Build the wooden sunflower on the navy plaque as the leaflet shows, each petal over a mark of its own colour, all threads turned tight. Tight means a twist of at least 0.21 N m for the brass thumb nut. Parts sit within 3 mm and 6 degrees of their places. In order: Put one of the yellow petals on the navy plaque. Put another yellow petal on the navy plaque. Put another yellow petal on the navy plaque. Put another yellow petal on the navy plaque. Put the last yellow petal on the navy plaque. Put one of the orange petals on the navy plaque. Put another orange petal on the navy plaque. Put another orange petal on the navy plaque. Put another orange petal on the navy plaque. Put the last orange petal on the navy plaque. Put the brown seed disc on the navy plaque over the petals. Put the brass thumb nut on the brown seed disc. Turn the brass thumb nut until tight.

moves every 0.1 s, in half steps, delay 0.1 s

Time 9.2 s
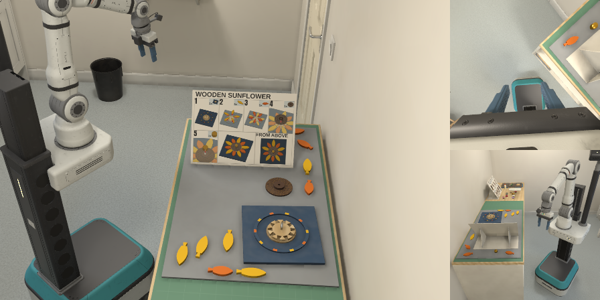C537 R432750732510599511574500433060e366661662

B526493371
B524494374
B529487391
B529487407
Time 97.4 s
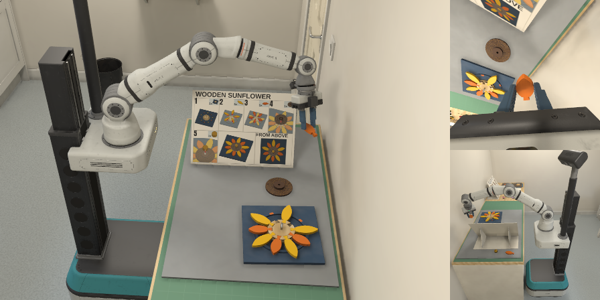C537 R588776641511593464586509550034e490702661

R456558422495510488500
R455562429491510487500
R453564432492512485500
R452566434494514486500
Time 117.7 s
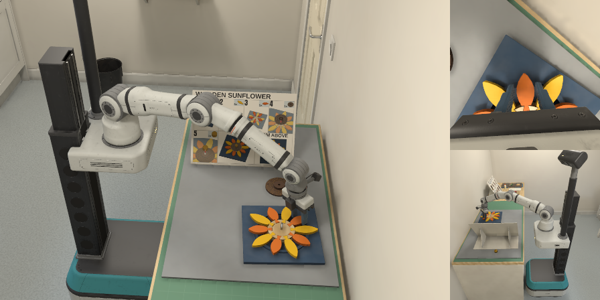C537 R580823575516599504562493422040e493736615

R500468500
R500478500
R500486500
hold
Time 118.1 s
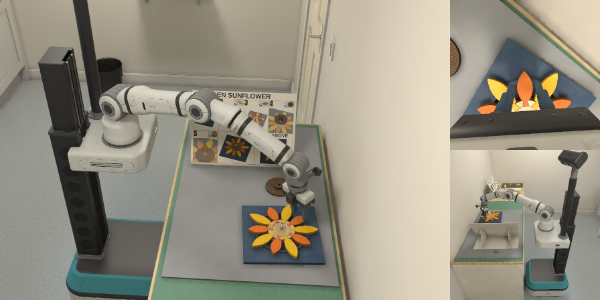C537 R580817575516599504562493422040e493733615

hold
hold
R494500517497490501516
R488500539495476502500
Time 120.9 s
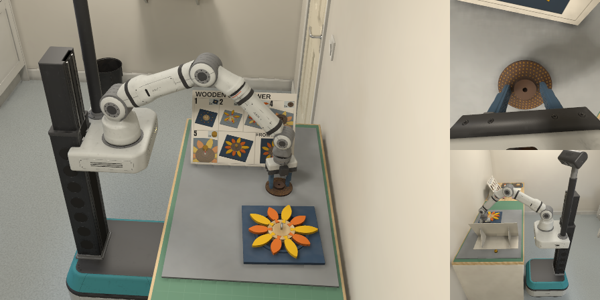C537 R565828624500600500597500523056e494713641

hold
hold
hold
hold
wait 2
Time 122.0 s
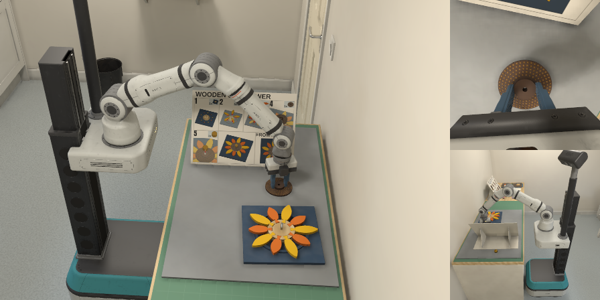C537 R565827624500600500597500523040e494712641

R498436481500496500500
R496430458500492500500
R498438428500488500500
R495456406500482500500
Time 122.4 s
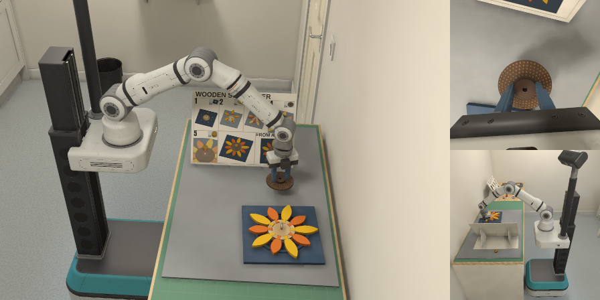C537 R565814616500600500596500528040e489706638

R494478394500480500500
R495492393500480500500
R495498393500482500500
R495500393500482500500
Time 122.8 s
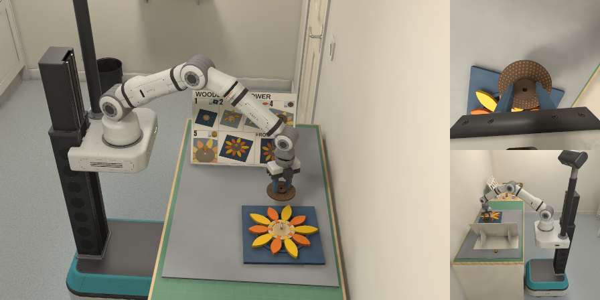C537 R564811596500600501592500540040e488709629

R495500393498480499500
R494500394498480499500
R495500402498482499500
R495500411500484500500
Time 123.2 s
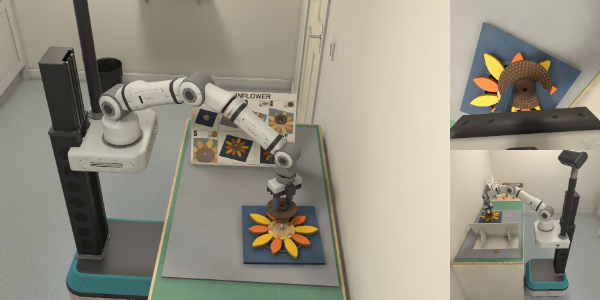C537 R563811571500600500584500554040e488721615

R497502438500490500500
R497502465500494500500
R498500486
R500500496
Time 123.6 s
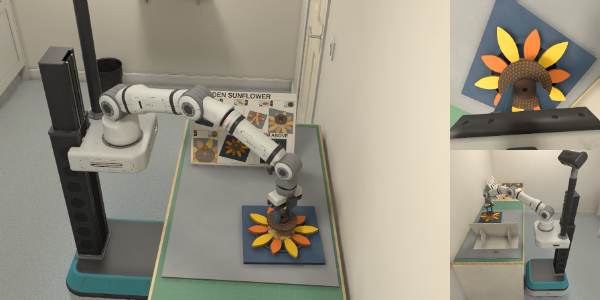C537 R563811562500600501581500559040e488728610

R500504500
R501506503
hold
R500500500
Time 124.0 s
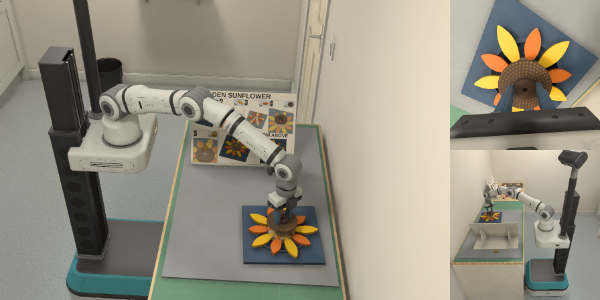C537 R563812562500600501581500558040e488728610

hold
hold
R498504499498500499500
R498508499
R500508500
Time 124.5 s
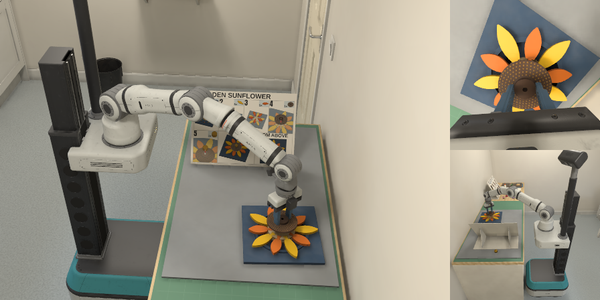C537 R563813562500600500581500559040e488728610

R500508500
R500508500
R500508500
hold
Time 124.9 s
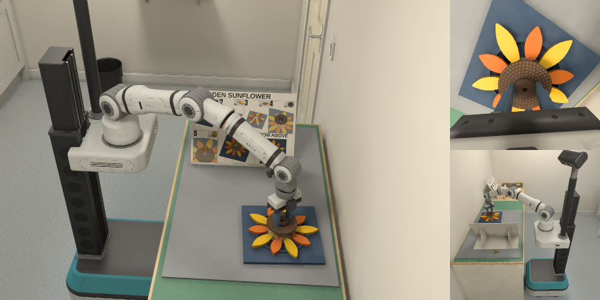C537 R563815562500600500581500559040e488729610

R500502500
hold
hold
R500504500
R500510500
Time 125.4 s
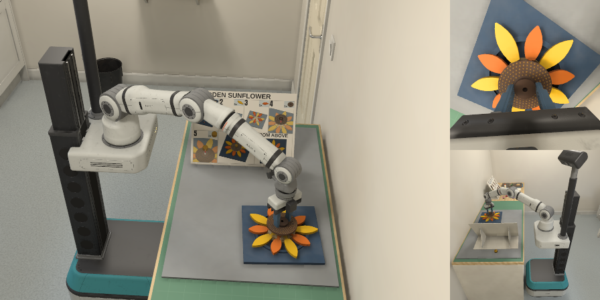C537 R563815562500600500581500558040e488729610

R500516500
R500518500
R499518502
R499518502
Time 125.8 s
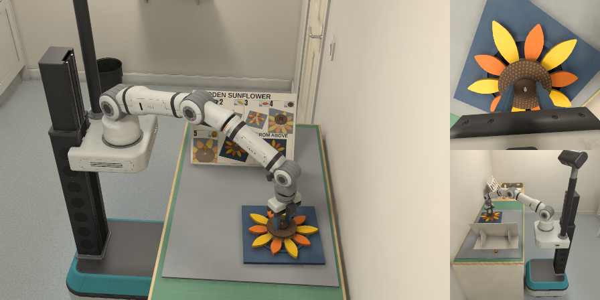C537 R563819562500600500581500558040e489731610

R500514500
R498510499
R498504499
hold
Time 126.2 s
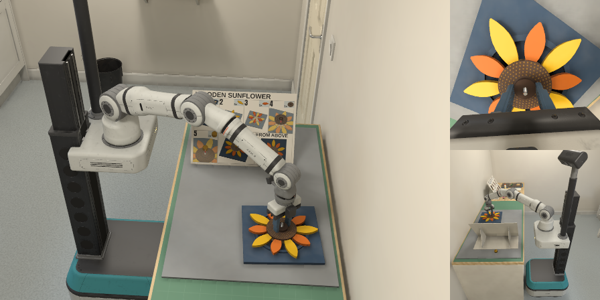C537 R563821562500600500581500559040e489732610

hold
R500502500500500500512
hold
hold
hold
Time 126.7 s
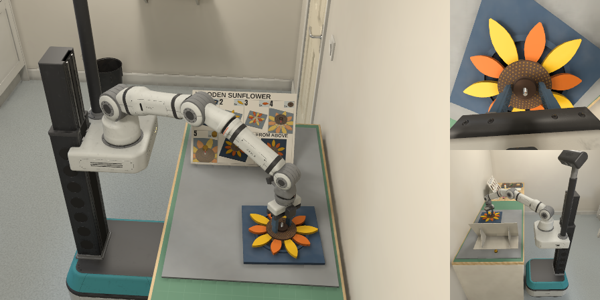C537 R563821562500600500581500559052e489733609

R498492499
R498480499
R500468500
R500466500
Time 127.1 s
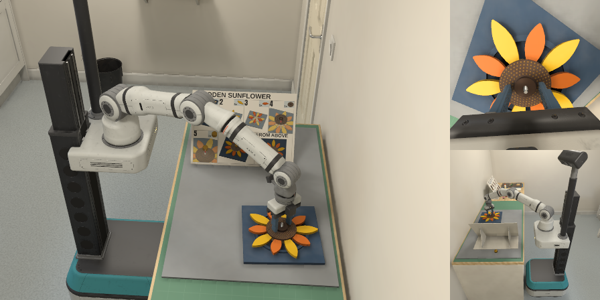C537 R563818562500600500581500559052e488731610

R499466506500504500500
R493468519498510499500
R487464540497522501500
R478454563496536500500
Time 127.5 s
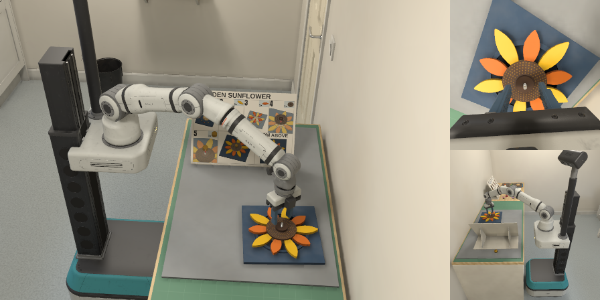C537 R562812564500600499584500554052e487726611

R472448580494544499491
R468446587494548499500
R470448588494550499500
R470450588495550497500
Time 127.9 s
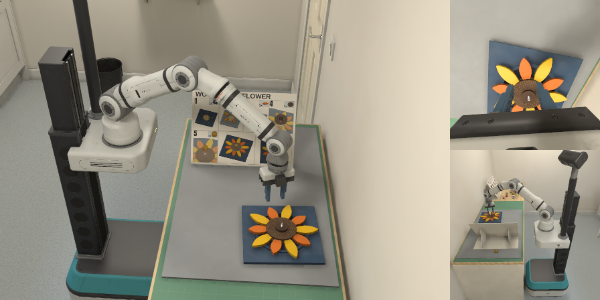C537 R556802581500600494597501524043e482706622

R469450590495550497500
R469450590495552497500
R472452589497552496500
R472452589497552496500
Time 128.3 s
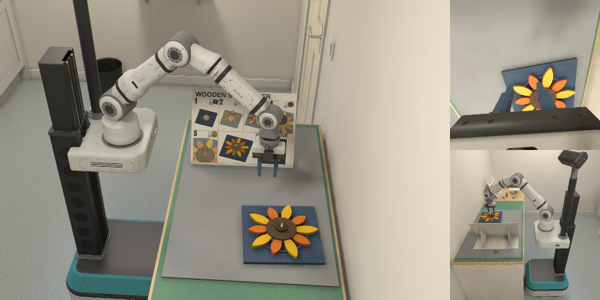C537 R548790602501599490598498482043e472687637

R472452589497554496500
R474454590498554495500
R475454590499554493500
R477454591499554493500
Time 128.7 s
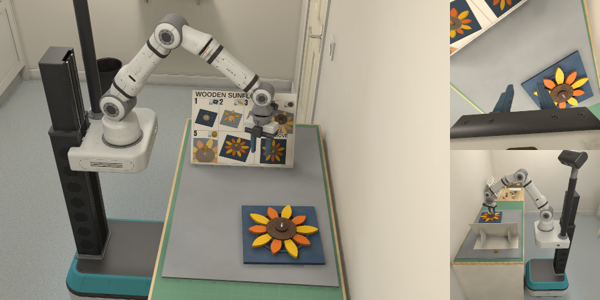C537 R543782619501599488586493450043e465680646

R478454590501556494500
R480454590503556495500
R483456590503558495500
R484458592503558495500
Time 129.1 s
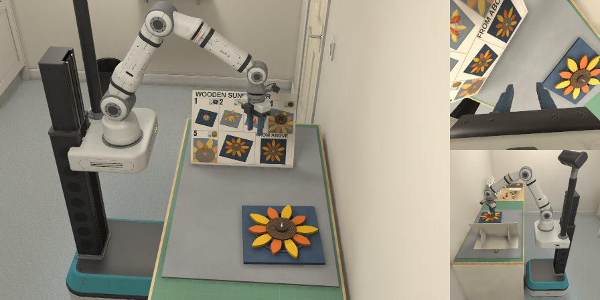C537 R538772638501599487559489420043e457673655

R485458593503558495500
R485458593503556495500
R484462595503556495500
R486464596502556496500
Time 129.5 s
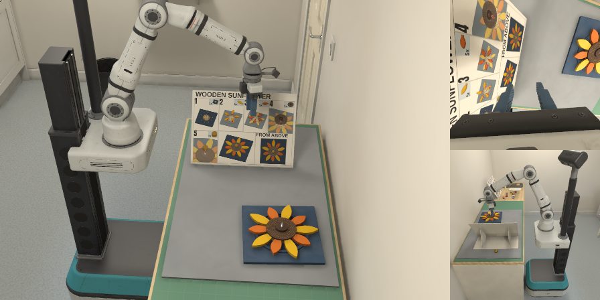C537 R534762660500599488516488402043e449669664

R487468598499556497500
R486470600497554496500
R484476601497552496500
R482482600497554496500
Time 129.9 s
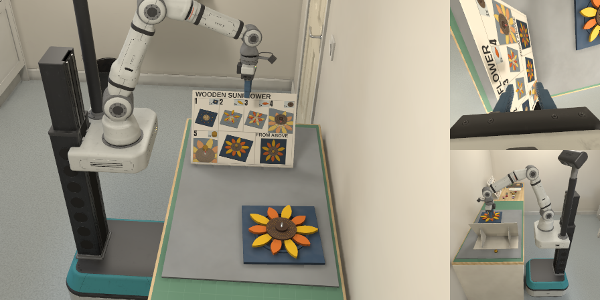C537 R531756681499599487476487404043e446668670

R484496599496554496500
R486508600496556496500
R485526593496556496500
R487548585498556495500
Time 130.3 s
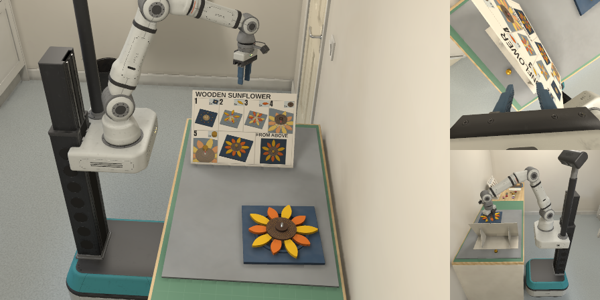C537 R528756700496599484444485419043e447669676

R491568572499554493500
R494586557501552494500
R496598540504548493500
R499604524506544492500
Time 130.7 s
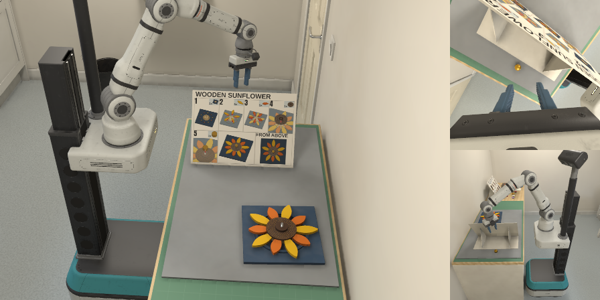C537 R526775715495599486414488450043e455675686

R501606512508542493500
R502608501508540493500
R504608491510536494500
R505606485511534492500
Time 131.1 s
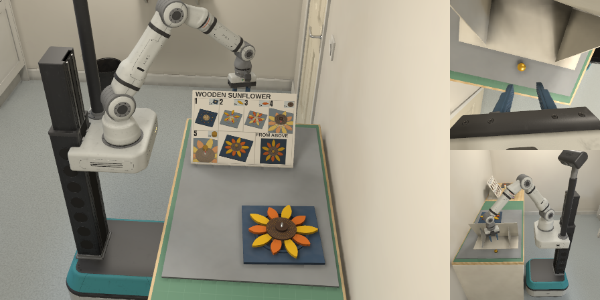C537 R527798716497600492403495476043e464681689

R506600483510532494500
R504590482510526494500
R503570484507518495500
R503544490504510497500
